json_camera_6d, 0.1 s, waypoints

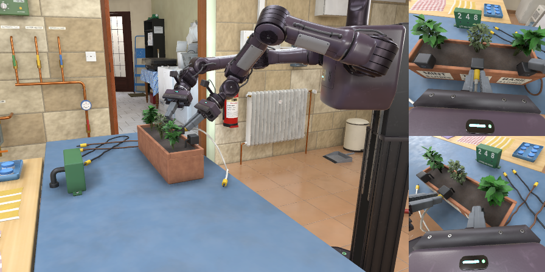R -142 -82 1268, -34 79 -51, -90 -13 41, 0. L -59 -34 1170, -73 67 -15, -41 -25 88, 13. Base. Camera 1222, 0 -96 -27
{"right": {"position": [-0.142, -0.082, 1.268], "rotation": [-0.258, -0.602, -0.755, -0.904, -0.125, 0.409], "gripper": 0.000}, "left": {"position": [-0.059, -0.034, 1.170], "rotation": [-0.552, -0.701, -0.452, -0.408, -0.245, 0.879], "gripper": 0.013}, "base": [0.000, 0.000, 0.000]}

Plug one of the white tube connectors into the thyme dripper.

{"right": {"position": [-0.140, -0.066, 1.273], "rotation": [-0.284, -0.587, -0.758, -0.897, -0.115, 0.426], "gripper": 0.000}, "left": {"position": [-0.057, -0.035, 1.169], "rotation": [-0.560, -0.694, -0.452, -0.411, -0.240, 0.879], "gripper": 0.000}, "base": [0.000, 0.000, 0.000]}
